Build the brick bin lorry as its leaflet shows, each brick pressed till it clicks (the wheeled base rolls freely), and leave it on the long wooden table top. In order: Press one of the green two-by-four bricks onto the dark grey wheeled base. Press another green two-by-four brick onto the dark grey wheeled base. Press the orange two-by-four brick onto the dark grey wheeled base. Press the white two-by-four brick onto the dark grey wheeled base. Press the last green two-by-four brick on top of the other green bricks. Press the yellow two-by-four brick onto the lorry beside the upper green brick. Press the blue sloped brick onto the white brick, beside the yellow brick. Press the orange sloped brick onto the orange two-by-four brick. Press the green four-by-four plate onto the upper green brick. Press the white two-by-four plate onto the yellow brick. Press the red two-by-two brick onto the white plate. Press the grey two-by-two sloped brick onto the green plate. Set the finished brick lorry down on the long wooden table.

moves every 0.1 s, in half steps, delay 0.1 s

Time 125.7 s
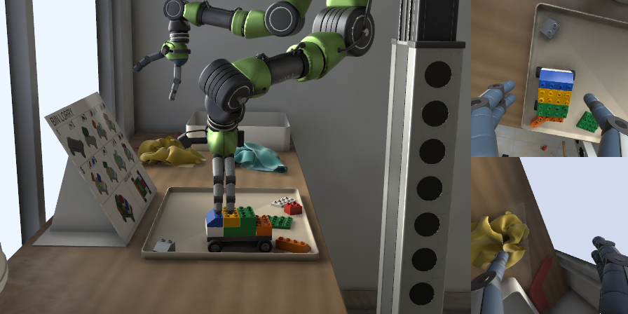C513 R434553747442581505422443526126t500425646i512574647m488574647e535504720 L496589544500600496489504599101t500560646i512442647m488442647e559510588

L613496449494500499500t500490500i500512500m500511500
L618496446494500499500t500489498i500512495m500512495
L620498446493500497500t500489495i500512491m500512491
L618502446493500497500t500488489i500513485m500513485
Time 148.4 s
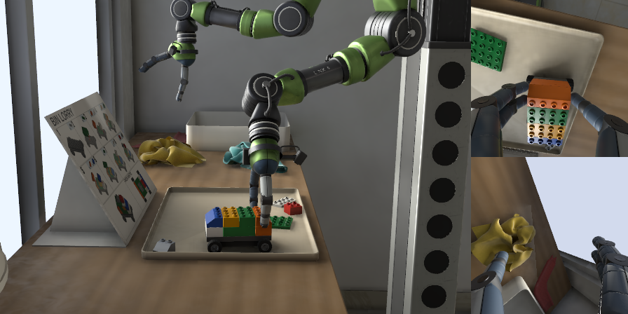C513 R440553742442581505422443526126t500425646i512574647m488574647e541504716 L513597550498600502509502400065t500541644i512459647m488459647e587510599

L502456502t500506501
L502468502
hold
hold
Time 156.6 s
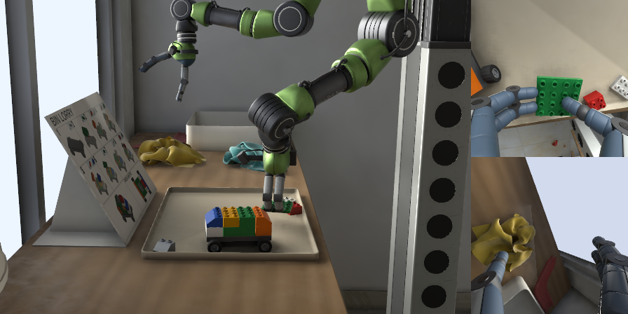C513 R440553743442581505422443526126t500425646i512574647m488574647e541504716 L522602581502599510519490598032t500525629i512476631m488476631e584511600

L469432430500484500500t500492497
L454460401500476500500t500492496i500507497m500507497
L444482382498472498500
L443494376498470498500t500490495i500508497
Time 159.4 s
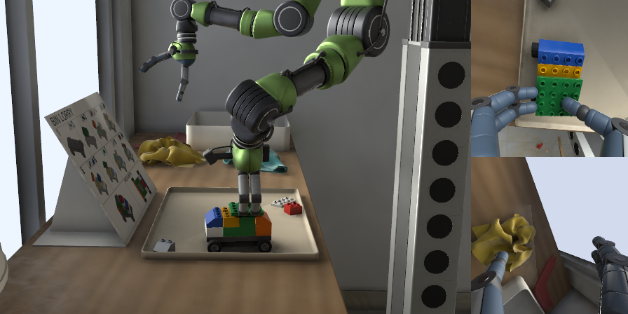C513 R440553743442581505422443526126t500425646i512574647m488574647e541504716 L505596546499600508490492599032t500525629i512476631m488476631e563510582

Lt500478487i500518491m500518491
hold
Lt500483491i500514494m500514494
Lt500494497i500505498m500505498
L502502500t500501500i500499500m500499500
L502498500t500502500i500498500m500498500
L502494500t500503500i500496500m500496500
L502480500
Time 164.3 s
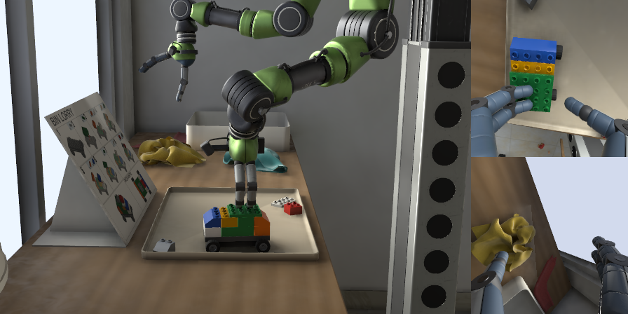C513 R440553742442581505422443526126t500425646i512574647m488574647e541504716 L504594556500600499490501600045t500529630i512468635m488468635e570511590

Li500504496m500504496
Li500504496
hold
L502498502
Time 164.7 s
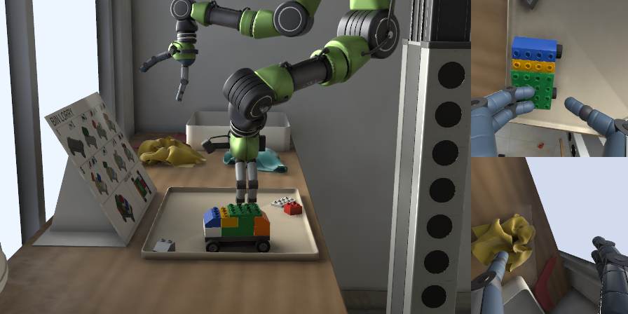C513 R440553743442581505422443526126t500425646i512574647m488574647e541504716 L504593556500600500490500599040t500529630i512472631m488472631e570511590

L507494515500504500500
L514488532502510500500
L522488553502518498500
L526490568504524497500
L534496587504530497500
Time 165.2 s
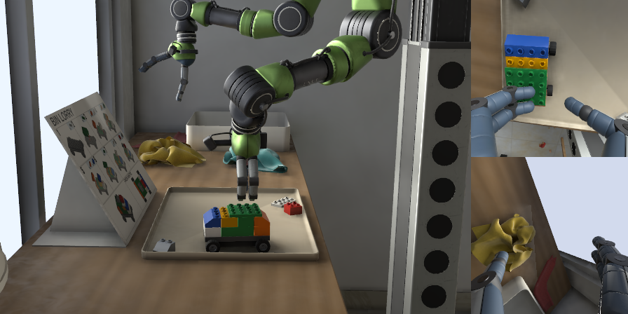C513 R440553742442581505422443526126t500425646i512574647m488574647e541504716 L506592561501600501496500600040t500529630i512472631m488472631e574511593

L539498605504536499500
L543498618506540499500
L546498624506542499500
L549500625508544497500
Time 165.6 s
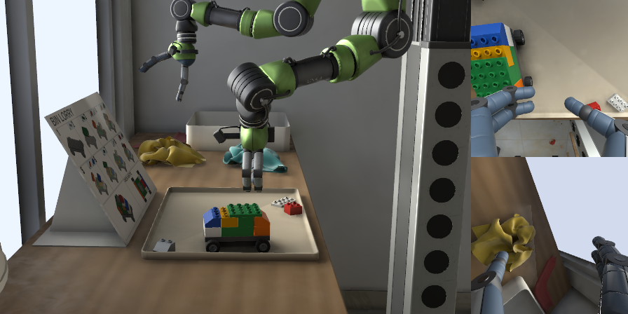C513 R440553742442581505422443526126t500425646i512574647m488574647e541504716 L512592577502600502515498599040t500529630i512472631m488472631e582511598

L549500625508544497500
L549500625508544499500
L549500625508544499500
L549500627510544498500
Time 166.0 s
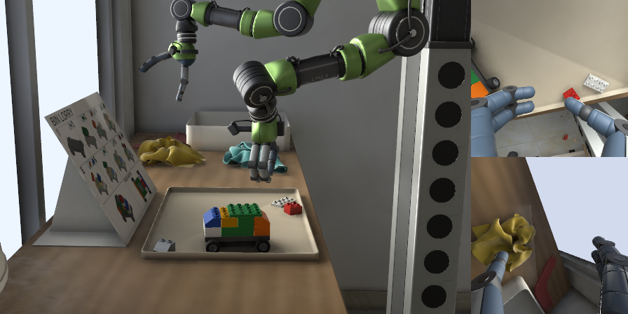C513 R440553743442581505422443526126t500425646i512574647m488574647e541504716 L519592597504600504538495592040t500529630i512472631m488472631e591510597

L546506624510544498500
L541528606508538501500
L534554585508530501500
L522566553
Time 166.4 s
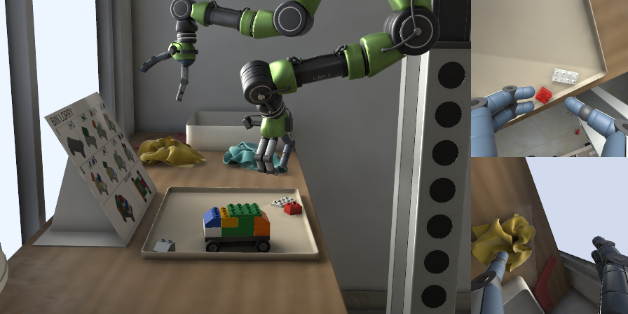C513 R440553743442581505422443526126t500425646i512574647m488574647e541504716 L526594616506600506558491581040t500529630i512472631m488472631e593510592

L511564527504508499500
L504544509
hold
hold
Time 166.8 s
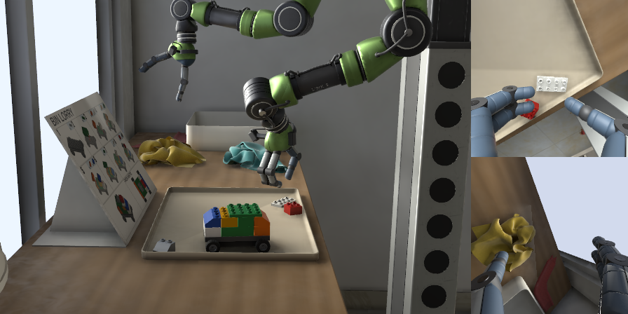C513 R440553743442581505422443526126t500425646i512574647m488574647e541504716 L528603621507599508562490578040t500529630i512472631m488472631e589510592

hold
hold
L502520500
L500540500
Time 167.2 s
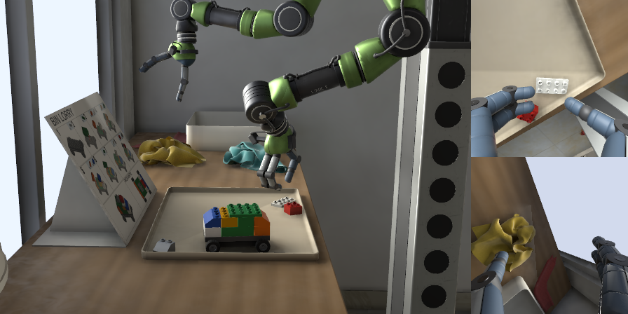C513 R440553743442581505422443526126t500425646i512574647m488574647e541504716 L528604621507599508562489578040t500529630i512472631m488472631e589510592

L500554500
L500554500
L502546498
L502534498
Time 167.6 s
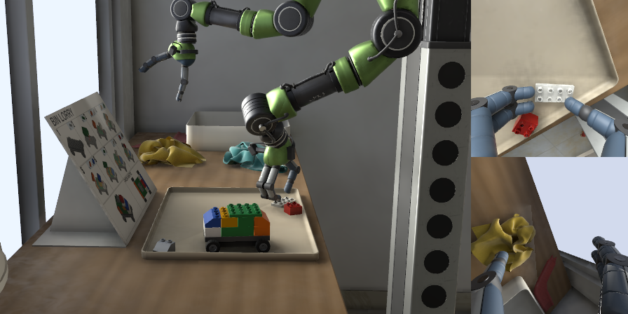C513 R440553743442581505422443526126t500425646i512574647m488574647e541504716 L527612621507599508562489578040t500529630i512472631m488472631e584511593

L502520498
L502510500
hold
hold
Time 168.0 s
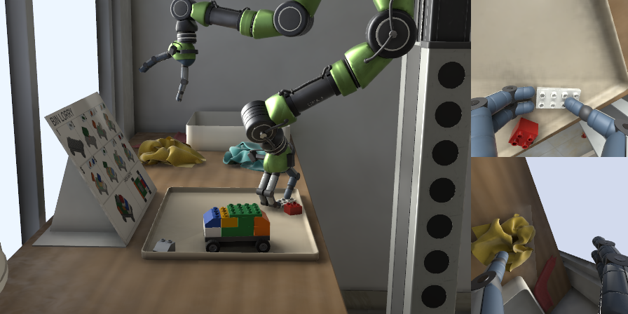C513 R440553743442581505422443526126t500425646i512574647m488574647e541504716 L527615621507599508562489578040t500529629i512472631m488472631e583511593

hold
Lt500496501i500506500m500506500
hold
Lt500496500
Lt500497498i500503498m500503498
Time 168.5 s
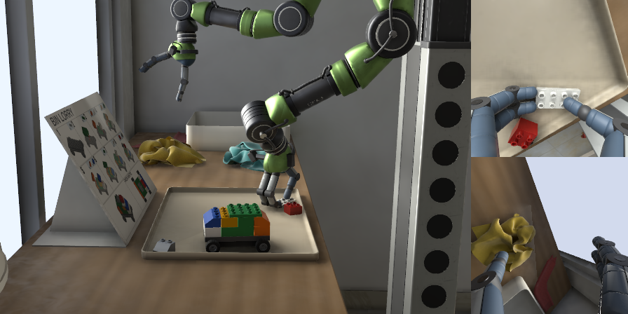C513 R440553743442581505422443526126t500425646i512574647m488574647e541504716 L527615621507599509562489578034t500527629i512476631m488476631e583511593

Lt500497498
Lt500496499i500504498m500504498
Lm500503499
L504500499i500503500
L504496499
L502492500
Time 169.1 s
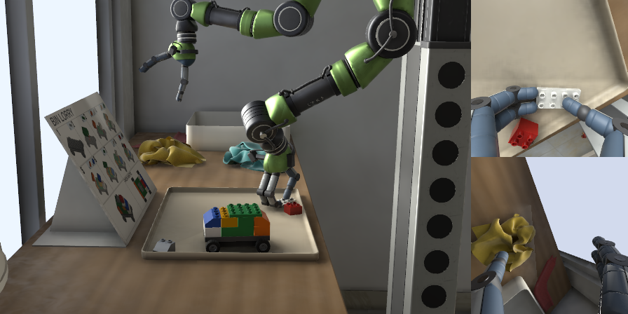C513 R440553743442581505422443526126t500425646i512574647m488574647e541504716 L527615621507599508562489578033t500526629i512476631m488476630e583511593

L502480498
L499466492t500496498m500503499
L495458481500496500500t500495498i500504498m500504499
L488458466500490500500i500505498
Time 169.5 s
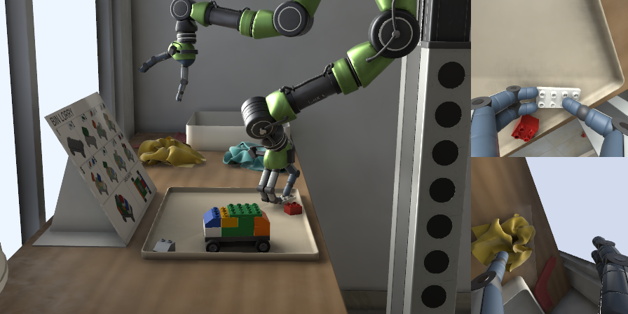C513 R440553743442581505422443526126t500425646i512574647m488574647e541504716 L527611620507599508562489578032t500526629i512476631m488477630e585511593

L476460443498482500500t500494497m500505499
L465464419498476500500
L455466396498470500500t500492497i500506498
L449466383498466500500m500506498
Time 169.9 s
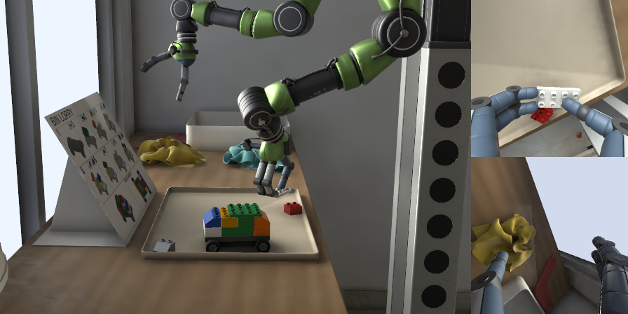C513 R440553743442581505422443526126t500425646i512574647m488574647e541504716 L522605609506599509553490584032t500526629i512476631m488477631e586511595

L445466376498464500500t500491496i500507497
L443464372496464501500i500508497m500507497
L442464370496462501500
L444464370496462501500t500490495m500508497
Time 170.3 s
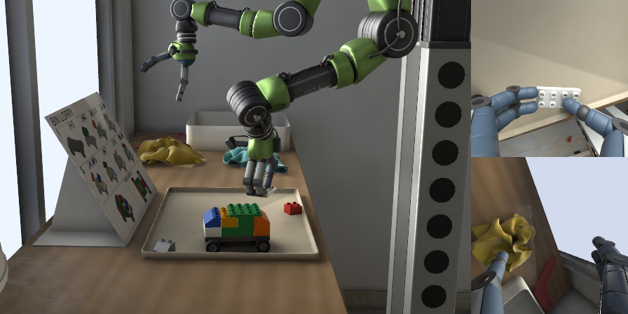C513 R440553743442581505422443526126t500425646i512574647m488574647e541504716 L513599590504600509535490593032t500526629i512476631m488477631e580511596

L444464370496462501500
L442464370498462500500t500488494i500509496m500509496
L442464370498462500500
L444464370498462500500i500510496m500510496
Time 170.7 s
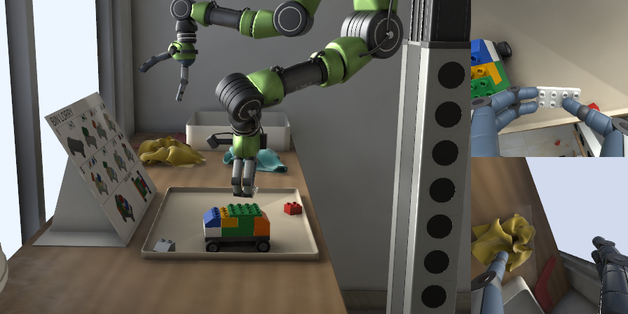C513 R440553743442581505422443526126t500425646i512574647m488574647e541504716 L504594570501600509515491598032t500526629i512476631m488476631e570511591

L445466372498464500500
L445472376498464500500t500486493i500511495m500511496
L455488394498470500500
L468510422498478500500
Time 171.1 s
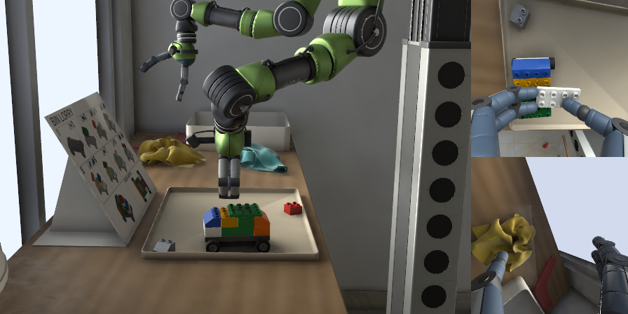C513 R440553742442581505422443526126t500425646i512574647m488574647e541504716 L495590551500600509496491600032t500526629i512476631m488476631e559509581

L481522453498486500500t500485492i500512495m500512495
hold
L499510492t500484491i500513494m500513494
hold
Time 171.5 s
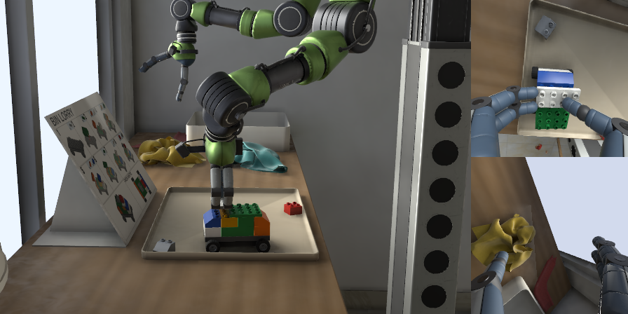C513 R440553742442581505422443526126t500425646i512574647m488574647e541504716 L492593545499600508490492599032t500526629i512476631m488476631e555508576

Lt500483491i500514494m500514494
hold
Lt500482490i500515493
hold
Lt500481489i500516493m500515493
L500500500501500496500
L498502500503498493500t500480488i500517492m500516492
